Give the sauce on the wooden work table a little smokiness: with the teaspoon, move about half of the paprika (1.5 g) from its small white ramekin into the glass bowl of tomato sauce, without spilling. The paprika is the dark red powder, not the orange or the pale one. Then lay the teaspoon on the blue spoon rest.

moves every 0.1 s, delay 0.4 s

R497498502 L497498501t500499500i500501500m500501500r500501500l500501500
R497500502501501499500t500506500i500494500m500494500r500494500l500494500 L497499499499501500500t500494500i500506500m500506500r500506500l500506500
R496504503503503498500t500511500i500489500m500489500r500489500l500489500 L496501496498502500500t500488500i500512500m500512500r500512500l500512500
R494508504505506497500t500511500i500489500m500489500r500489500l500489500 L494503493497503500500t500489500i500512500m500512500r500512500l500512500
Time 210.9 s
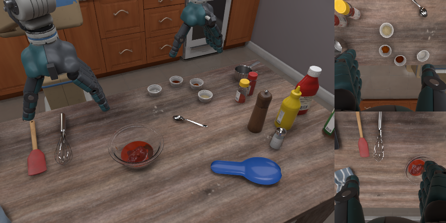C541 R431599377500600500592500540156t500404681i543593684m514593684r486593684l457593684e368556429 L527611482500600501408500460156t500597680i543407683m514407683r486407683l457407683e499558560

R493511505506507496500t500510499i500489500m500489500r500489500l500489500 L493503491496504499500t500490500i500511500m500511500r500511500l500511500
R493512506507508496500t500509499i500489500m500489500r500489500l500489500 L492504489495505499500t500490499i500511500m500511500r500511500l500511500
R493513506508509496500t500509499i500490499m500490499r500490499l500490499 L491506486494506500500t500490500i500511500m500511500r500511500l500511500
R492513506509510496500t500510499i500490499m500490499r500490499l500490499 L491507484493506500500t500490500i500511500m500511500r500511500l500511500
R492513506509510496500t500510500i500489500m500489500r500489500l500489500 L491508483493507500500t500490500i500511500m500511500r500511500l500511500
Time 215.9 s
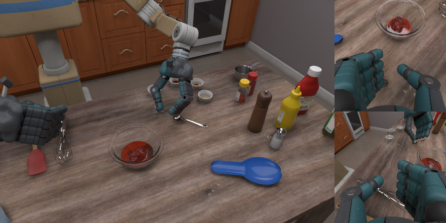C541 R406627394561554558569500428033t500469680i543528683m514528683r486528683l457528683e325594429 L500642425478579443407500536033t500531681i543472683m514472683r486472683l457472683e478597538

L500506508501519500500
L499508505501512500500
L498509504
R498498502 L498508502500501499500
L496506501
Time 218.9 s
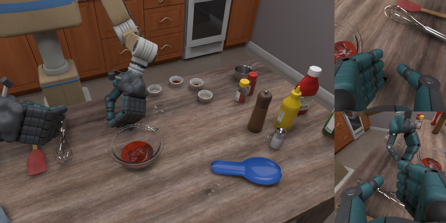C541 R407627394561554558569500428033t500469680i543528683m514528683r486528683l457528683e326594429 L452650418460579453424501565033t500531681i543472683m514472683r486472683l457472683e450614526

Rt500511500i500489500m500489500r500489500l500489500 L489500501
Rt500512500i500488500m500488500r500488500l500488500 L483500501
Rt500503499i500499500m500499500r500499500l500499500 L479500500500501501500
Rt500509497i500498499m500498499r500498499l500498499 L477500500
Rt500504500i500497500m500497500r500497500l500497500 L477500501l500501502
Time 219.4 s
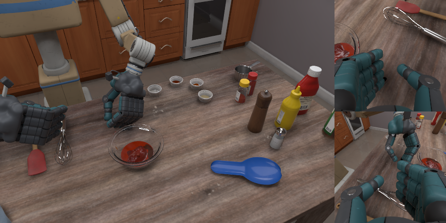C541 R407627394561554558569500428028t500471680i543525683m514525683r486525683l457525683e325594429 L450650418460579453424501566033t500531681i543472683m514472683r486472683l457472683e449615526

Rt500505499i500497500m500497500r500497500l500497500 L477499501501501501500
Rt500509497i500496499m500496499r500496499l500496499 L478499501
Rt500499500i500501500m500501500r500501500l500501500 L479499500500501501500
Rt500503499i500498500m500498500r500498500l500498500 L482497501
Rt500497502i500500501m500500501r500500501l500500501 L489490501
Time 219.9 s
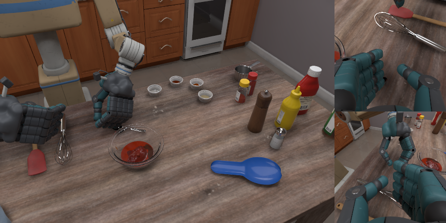C541 R406627394561554558569500428009t500482679i543517683m514517683r486517683l457517683e325594429 L439650417459579454425501567033t500531681i543472683m514472683r486472683l457472683e439618525

Rt500500501 L496482501500499501500l500501501
Rt500505498i500498499m500498499r500498499l500498499 L502473500501492504500
Rt500499501i500499500m500499500r500499500l500499500 L506468500501485507500l500501500
L508474500501480509500l500500499
L509484501501477510500l500500499
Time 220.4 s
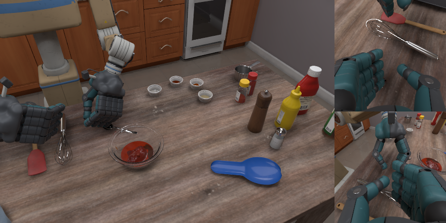C541 R406627394561553559569500428005t500484679i543515683m514515683r486515683l457515683e326594429 L431648417458579454426500567033t500531681i543472684m514472684r486472684l457472684e431619523

L510490502501476511500l500499500
R499499502 L511492502500476512500l500500501
R504501506500501500500 L512495503500476512500
R509504511 L512497503499476512500
R515507518 L512498505498476513500
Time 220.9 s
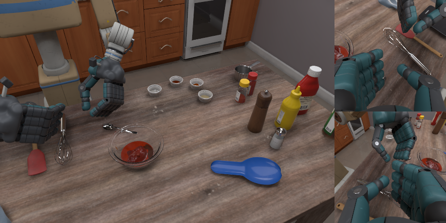C541 R406627394561553559569500428005t500484680i543514683m514514683r486514683l457514683e325594429 L435636417465575443409487539033t500531681i543472683m514472683r486472683l457472683e433619526

R519510522500501500500 L513500506498477513500
R521511524 L514502507497477514500
R521511523500501500500 L514504508497477514500
R521511523499501500500 L514505509496478514500
R520511523499502500500 L513506509495478514500
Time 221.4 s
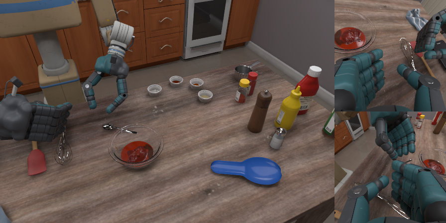C541 R411630399561553558569500427005t500483680i543514683m514514683r486514683l457514683e328597432 L442635418477567430407464496033t500531681i543472683m514472683r486472683l457472683e431621536

R520511523 L513509511495478515500
R519510523500501500500 L513510512495479515500
R517509520 L512511511494482513500
R514507516500501500500 L509510510495485510500
R510505512 L506508508496488508500
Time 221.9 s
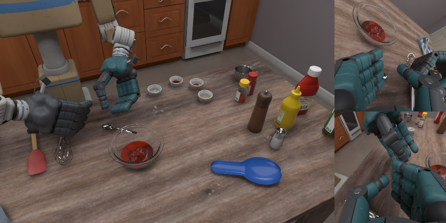C541 R424637411563554556567500425005t500483680i543514683m514514683r486514683l457514683e335602442 L451638422492558419429440463033t500531681i543472683m514472683r486472683l457472683e425622548

R506503509 L504505505497492505500
R502501505 L502502503499496502500
hold
hold
L498499500500500500500
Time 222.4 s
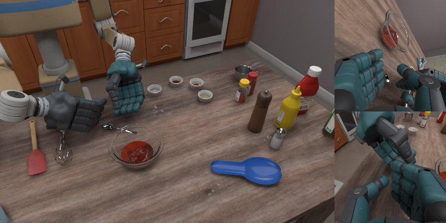C541 R432642420563554556566500425005t500483680i543514683m514514683r486514683l457514683e341604450 L457644427504551414456424453033t500531681i543472683m514472683r486472683l457472683e418621558

Lt500497500i500502500m500502500r500502500l500502500
R501501501500501500500 Lt500495500i500505500m500505500r500505500l500505500
R503503501 L500498500500502500500t500495500
R504505502499501500500 Lt500495500i500505500m500505500r500505500l500505500
R504505501 L501499500500502499500t500497499i500501500m500501500r500501500l500501500
R502505501 L500500500500502499500t500493498i500502499m500502499r500502499l500502499
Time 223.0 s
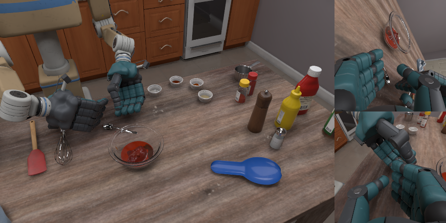C541 R433642420563554556566500425005t500483680i543514683m514514683r486514683l457514683e341604451 L457644427506551414458423452031t500530681i543473683m514473683r486473683l457473683e417621559

R499505500 L500499500500502500500t500499500i500501500m500501500r500501500l500501500
R498504500 L499499499500502500500t500496499
R498503500 L500499499500502500500t500495499i500502500m500502500r500502500l500502500
R498503501 L500499500500502500500t500501500i500499500m500499500r500499500l500499500
R498503501 L500499500500503500500t500502501i500500501m500500501r500500501l500500501
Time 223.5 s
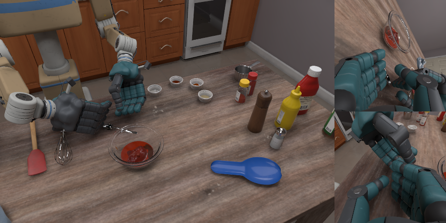C541 R436646421564554555565500424005t500483680i543514683m514514683r486514683l457514683e343604451 L458645427503551414456423453020t500524680i543478683m514478683r486478683l457478683e420620559

R499502501 L500499500
R499501501 L500499500500502499500
hold
hold
L499498500
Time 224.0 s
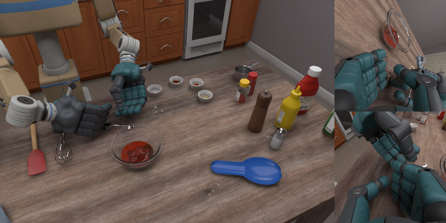C541 R435648421564554554565500424005t500483680i543514683m514514683r486514683l457514683e343603450 L459645426499551414454423455018t500523680i543479684m514479684r486479684l457479684e425620559

Li500500499m500500499r500500499l500500499
Rl500501500
hold
L499499496503502501500t500499500i500501500m500501500r500501500l500501500
L499500488507504502500t500496499i500502500m500502500r500502500l500502500
L500500481510506502500t500499500i500499500m500499500r500499500l500499500
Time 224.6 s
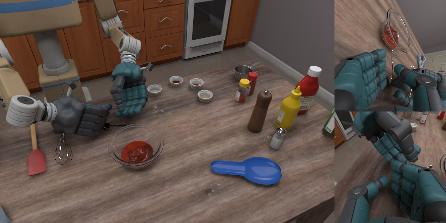C541 R436649421564555554565499424005t500483680i543514683m514514683r486514683l457514683e343603450 L459645426498551414453423456019t500524680i543479684m514479684r486479684l457479684e426620559

L500502479512506502500t500497499i500501500m500501500r500501500l500501500
L500503481509505502500t500501500
Rl500502501 L498506483505503501500
L497508488
L497506491
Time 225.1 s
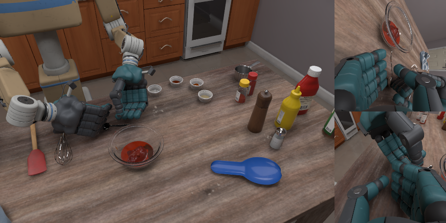C541 R436649421564555554565499424005t500483680i543514683m514514683r486514683l457514683e343603450 L459646420492560420452427451017t500522680i543480683m514480683r486480683l457480683e433620551

L498503495
hold
L498499500
hold
hold
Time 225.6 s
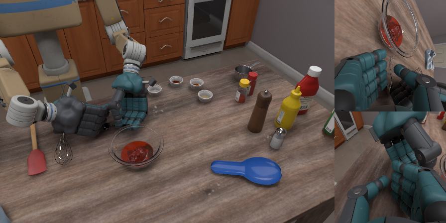C541 R436649421564555554565499424005t500483680i543514683m514514683r486514683l457514683e343604451 L459650413488565425451430447016t500523680i543481683m514481683r486481683l457481683e436620539

hold
Lt500498500i500502500m500502500r500502500l500502500
Lt500496500i500504500m500504500r500504500l500504500
Rl500503501 Li500504500m500504500r500504500l500504500
Lt500496500i500504500m500504500r500504500l500504500
Lt500496500i500504500m500504500r500504500l500504500
Lt500496500i500504500m500504500r500504500l500504500
Lt500496500i500504500m500504500r500504500l500504500
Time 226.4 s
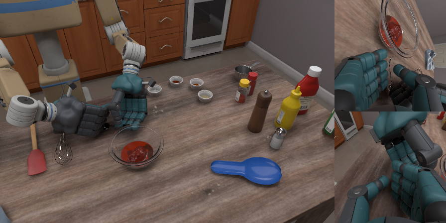C541 R436649421564555554565499424005t500483680i543514683m514514683r486514683l457514683e343604451 L459651412488565425451430447013t500522680i543482683m514482683r486482683l457482683e436620539

Lt500496500i500504500m500504500r500504500l500504500
Lt500496500i500504500m500504500r500504500l500504500
Lt500499500i500499500m500499500r500499500l500499500
Lt500495498i500501499m500500499r500500499l500501499
Lt500492496i500502498m500502498r500502498l500502498
Lt500491495i500503498m500504498r500504498l500503498
Rl500504502 Li500504499m500504499l500504499
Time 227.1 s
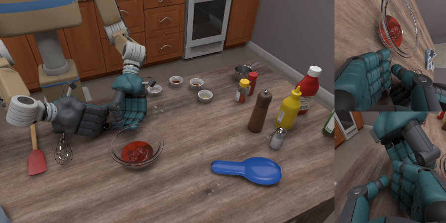C541 R436649421564555554565499424005t500483680i543514683m514514683r486514683l457514683e343604451 L459651412488565425451430447000t500516680i543490683m514490683r486490683l457490683e436620539

Lt500492497r500504499
hold
hold
hold
hold
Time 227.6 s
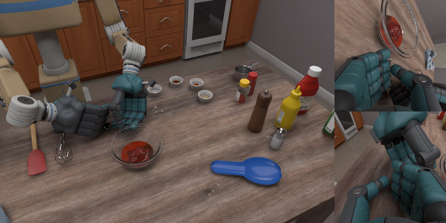C541 R436649421564555554565499424005t500483680i543514683m514514683r486514683l457514683e343603451 L459651412488565425451430447000t500514679i543490683m514490683r486490683l457490683e436620539

hold
L500499500
hold
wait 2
R496496502
R493491502
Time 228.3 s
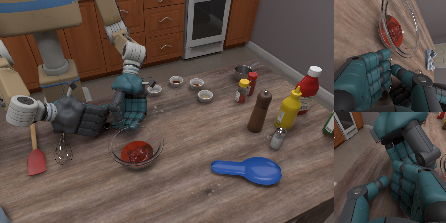C541 R436649421564555554565499424005t500483680i543514684m514514684r486514684l457514684e343603451 L459651412488565425452430447000t500514679i543490683m514490683r486490683l457490683e436620539

R489485502l500502501
R485482502l500501500 L498497501
R480480499501501500500l500500499 L497495503
R476478494501501499500l500499500 L497493505
R472478485501502498500l500500499 L498490507
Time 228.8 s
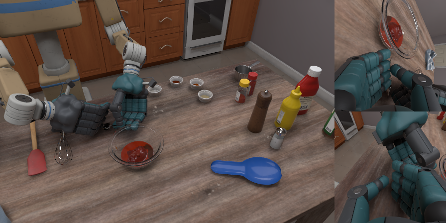C541 R434646421564555554565500424005t500483680i543515684m514515684r486515684l457515684e342604451 L459651412488565425452430447000t500514679i543490683m514490683r486490683l457490683e436620539

R470479476502503498500l500501500 L500486508
R470480471503503497500l500501500 L500482509
R472480469503503497500l500501500 L500478510
R472481468502504497500l500501500 L502476513
R472481468502505497500l500501500 L504476517
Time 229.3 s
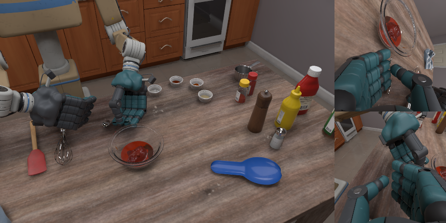C541 R422636416566554552562499422005t500483680i543514683m514514683r486514683l457514683e334608452 L459648414488565425451430448000t500514679i543490683m514490683r486490683l457490683e436620540

R471481469502504497500l500501500 L508482522498501500500
R472482470502504497500l500501500 L511490525496501499500
R476484474502504498500l500501500 L513495524494500499500
R480486479501503498500l500501500 L512495519492500499500
R484489484501502498500l500501500 L509496514492499499500
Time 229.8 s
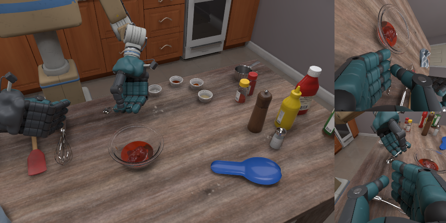C541 R407626399573548549556500417005t500483680i543514683m514514683r486514683l457514683e320605440 L461636421488565425451430448000t500514679i543490683m514490683r486490683l457490683e443618546

R488493489501502499500l500501500 L506497510494499499500
R494496494l500501500 L503497505
Rl500501500
R499498501l500501500
Rl500501500
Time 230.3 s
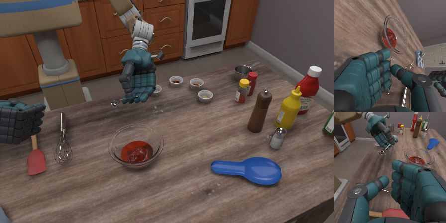C541 R396619387577544546551500414005t500483680i543514683m514514683r486514683l457514683e310599431 L468634431490556418450425456000t500514679i543490683m514490683r486490683l457490683e451612564

Rl500501500
Rl500501500 L500499504498499500500
Rl500501500 L502499507497499500500
Rl500501500 L505499511496498500500
Rl500501500 L507498513494497499500
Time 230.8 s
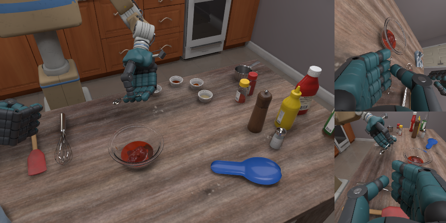C541 R396619386577544546551500414005t500483680i543514683m514514683r486514683l457514683e309599430 L468634432490555417450425457000t500514679i543490683m514490683r486490683l457490683e452611566

Rl500501500 L509498518491496499500
Rl500501500 L511496522489495499500
Rl500501500 L513494526488494498500
Rl500501500 L515493528488492498500t500493498m500504498l500504498
Rl500501500 L516492530489490498500
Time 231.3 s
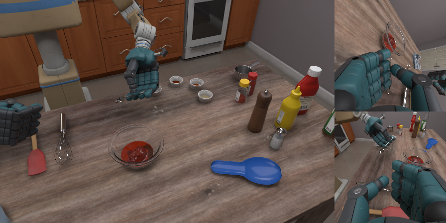C541 R395619386577544546551500414005t500483680i543514683m514514683r486514683l457514683e309599431 L471634435492549413451422460000t500514679i543490683m514490683r486490683l457490683e451609573

Rl500501500 L517492532489488498500
Rl500501500 L518493533490485498500
Rl500501500 L520494533492483498500
Rl500501500 L522494536493481498500
Rl500501500 L524495539494479499500
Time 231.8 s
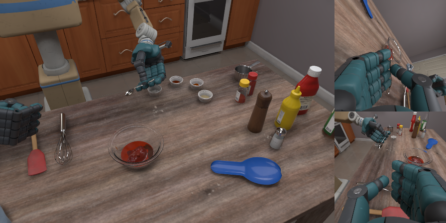C541 R396619386577544546551500414005t500483680i543514683m514514683r486514683l457514683e309599430 L480631450507529404454416472000t500514680i543490683m514490683r486490683l457490683e448600590

Rl500501500 L522496537495479499500
Rl500501500 L518496532497480499500
Rl500501500 L517497531500480500500
Rl500501500 L519498533501478501500
Rl500501500 L519498533502476501500
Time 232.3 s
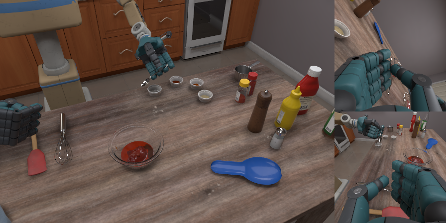C541 R396619386577544546551500414005t500483680i543514683m514514683r486514683l457514683e309598430 L493628469539516409461414468000t500514680i543490683m514490683r486490683l457490683e438594603

Rl500501500 L517499532504476502500
Rl500501500 L515499529506478503500
Rl500501500 L513500526507480503500
Rl500501500 L510502524507481504500
Rl500501500 L508503522507482504500
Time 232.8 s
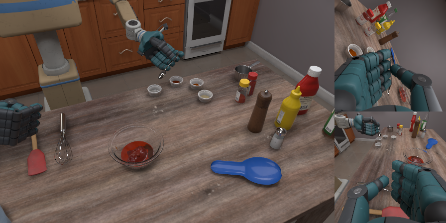C541 R396619386577544546551500414005t500483680i543514683m514514683r486514683l457514683e309598430 L504627487570517431477414454000t500514680i543490683m514490683r486490683l457490683e427594607

Rl500501500 L507504519507484504500
Rl500501500 L505505516507486504500
Rl500501500 L503505512506488504500
Rl500501500 L502503509505491503500
Rl500501500 L501502507504494503500
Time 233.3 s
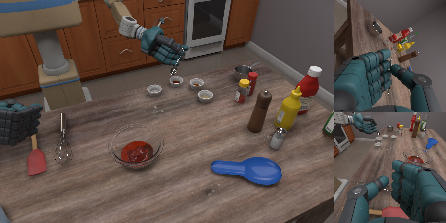C541 R396619386577544546551500414005t500483680i543514683m514514683r486514683l457514683e309598430 L512629501588530463501421439000t500514680i543490683m514490683r486490683l457490683e422598603

Rl500501500 L500500504503496502500
Rl500501500 L500499503502497501500
Rl500501500 L499499502
Rl500501500
Rl500501500
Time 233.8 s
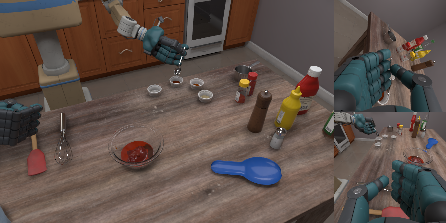C541 R396619386577544546551500414005t500483680i543514683m514514683r486514683l457514683e309598430 L514632507590539481517428433000t500514680i543490683m514490683r486490683l457490683e423603597

Rl500501500 L499498500
Rl500501500 L499498499501500500500
Rl500501500 L498496496504500499500
Rl500501500 L496494493508500497500
Rl500501500 L495492490513500496500
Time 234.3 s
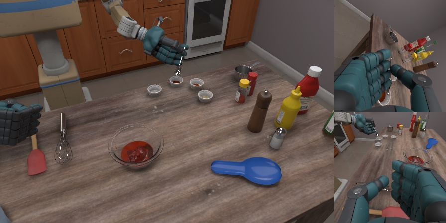C541 R395619386577544546551500414005t500483680i543514683m514514683r486514683l457514683e309598430 L514632507590540483519429432000t500514680i543490683m514490683r486490683l457490683e423604596

Rl500501500 L495492488516500495500
Rl500501500 L495494488517500495500
Rl500501500 L495497490517499495500
Rl500501500 L496499491516498495500
Rl500501500 L496501491515499496500
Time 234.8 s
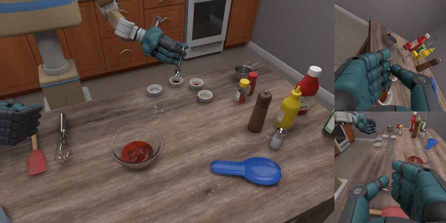C541 R396619386577544546551500414005t500483680i543514683m514514683r486514683l457514683e309598430 L513630504592538489516439422000t500514680i543490683m514490683r486490683l457490683e419609589

Rl500501500 L496505492514499497500
Rl500501500 L496507494512499497500
Rl500501500 L498505496506500498500
Rl500501500 L499503499
Rl500501500 L500501501500500500500t500493497r500502499l500505498
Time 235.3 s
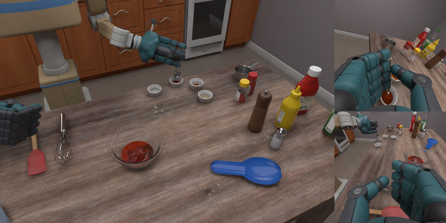C541 R395619386577544546551500414005t500483680i543514683m514514683r486514683l457514683e309599430 L511630498595531502513465407000t500514680i543490683m514490683r486490683l457490683e409617572

Rl500501500
Rl500501500 L499498501
Rl500501500 L499498501
Rl500501500 L499500502
Rl500501500 L499503503
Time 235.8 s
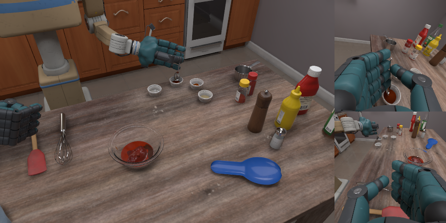C541 R395619386577544546551500414005t500483680i543514683m514514683r486514683l457514683e309599430 L510633496596528505513473405000t500514680i543490683m514490683r486490683l457490683e406618566

Rl500501500 L499505504
Rl500501500 L499505503
Rl500501500 L500504502498500501500
Rl500501500 L501502503494501503500
Rl500501500 L502502506490501504500
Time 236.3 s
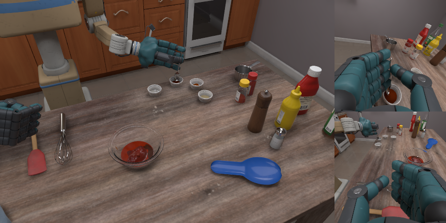C541 R395619386577544546551500414005t500483680i543514683m514514683r486514683l457514683e309599430 L510634497596529505513473405000t500514680i543490683m514490683r486490683l457490683e406618566

Rl500501500 L503503508486501504500
Rl500501500 L504504508484502505500
Rl500501500 L504505508485502506500
Rl500501500 L504507508485502506500
Rl500501500 L504507507484502506500
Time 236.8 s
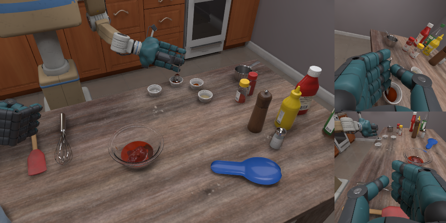C541 R395619386577544546551500414005t500483680i543514683m514514683r486514683l457514683e309599430 L511637499594533501513463408000t500514680i543490683m514490683r486490683l457490683e408617571

Rl500501500 L503506507487502505500
Rl500501500 L501503504493502502500
Rl500501500
Rl500501500
Rl500501500
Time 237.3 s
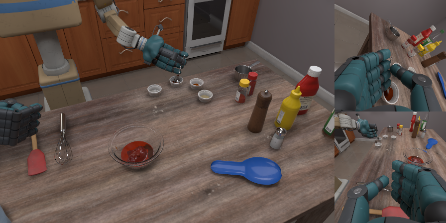C541 R395619386577544546551500414005t500483680i543514683m514514683r486514683l457514683e309598430 L514641502590541486516440422000t500514680i543490683m514490683r486490683l457490683e417611585

Rl500501500
Rl500501500 L499498501
Rl500501500
Rl500501500
Rl500501500
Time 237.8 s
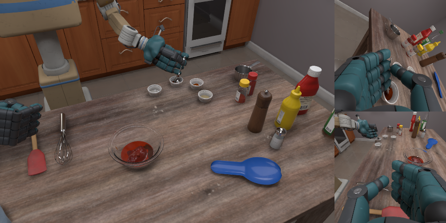C541 R395619386577544546551500414005t500483680i543514683m514514683r486514683l457514683e309598430 L514642503589542484515437424000t500514680i543490683m514490683r486490683l457490683e419609589

Rl500501500
Rl500501500
Rl500501500
Rl500501500
Rl500501500
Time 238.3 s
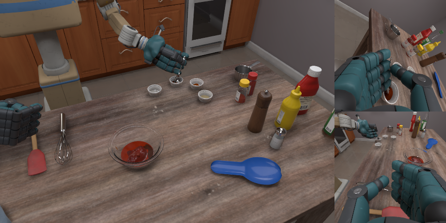C541 R396619386577544546551500414005t500483680i543514683m514514683r486514683l457514683e309599430 L514642503589542484515437424000t500514680i543490683m514490683r486490683l457490683e419609589

Rl500501500
Rl500501500
Rl500501500
Rl500501500
Rl500501500
